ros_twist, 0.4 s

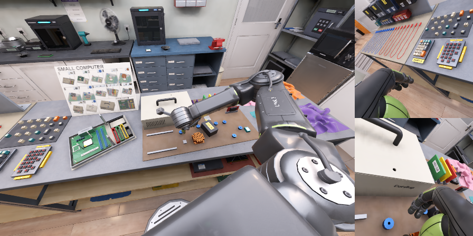R 405 -256 70, 0 -1 -100, 60 -80 1, 36, tips 15 21 124, 24 72 125, 6 73 125, -10 40 66, -21 39 60. L 349 470 220, 0 0 -100, -82 -57 1, 96, tips 15 12 123, 21 -106 124, 4 -106 125, -13 -107 122, -28 -104 102. Base. Head -28 48. Camera 91 -36 571, 59 -32 -74, -47 -88 0

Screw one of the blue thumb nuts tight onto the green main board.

right_twist: {linear: {x: 0.008, y: 0.007, z: -0.028}, angular: {x: 0.03, y: 0.00, z: -0.02}}
right_gripper: {position: 0.036}
right_thumb: {thumb_x: 0.000, thumb_y: 0.000, thumb_z: 0.000}
right_index: {index_x: 0.000, index_y: 0.000, index_z: 0.000}
right_middle: {middle_x: 0.000, middle_y: 0.000, middle_z: 0.000}
right_ring: {ring_x: 0.000, ring_y: 0.000, ring_z: 0.000}
right_little: {little_x: 0.000, little_y: 0.000, little_z: 0.000}
left_twist: {linear: {x: 0.000, y: -0.001, z: 0.000}, angular: {x: 0.00, y: 0.00, z: 0.00}}
left_gripper: {position: 0.096}
left_thumb: {thumb_x: 0.000, thumb_y: 0.000, thumb_z: 0.000}
left_index: {index_x: 0.000, index_y: 0.000, index_z: 0.000}
left_middle: {middle_x: 0.000, middle_y: 0.000, middle_z: 0.000}
left_ring: {ring_x: 0.000, ring_y: 0.000, ring_z: 0.000}
left_little: {little_x: 0.000, little_y: 0.000, little_z: 0.000}
cmd_vel: {linear: {x: 0.000, y: 0.000}, angular: {z: 0.000}}
head: {pan: 0.00, tilt: 0.00}
